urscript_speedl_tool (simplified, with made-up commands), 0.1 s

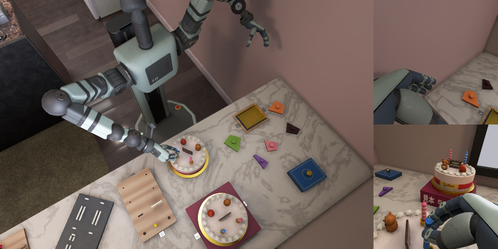R -97 969 349, 61 71 35, 51 -1 -86, 5, tips 13 32 104, 20 50 105, 6 48 105, -9 36 47. L 305 868 856, 1 65 -76, -98 -15 -14, 81, tips 13 10 103, 18 -89 104, 3 -89 105, -11 -90 102. Base. Camera 1133, -4 90 44, 100 5 0

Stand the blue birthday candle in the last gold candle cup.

right: speedl(in_tool([-0.018, -0.002, 0.008, -0.05, -0.04, -0.12]), a=5)
right: rq_move(255)
right: set_thumb([0.000, 0.000, 0.000])
right: set_index([0.000, 0.000, 0.000])
right: set_middle([0.000, 0.000, 0.000])
right: set_ring([0.000, 0.000, 0.000])
left: speedl(in_tool([0.000, 0.000, 0.000, 0.00, 0.00, 0.00]), a=5)
left: rq_move(0)
left: set_thumb([0.000, 0.000, 0.000])
left: set_index([0.000, 0.000, 0.000])
left: set_middle([0.000, 0.000, 0.000])
left: set_ring([0.000, 0.000, 0.000])
set_base([0.000, 0.000, 0.00])
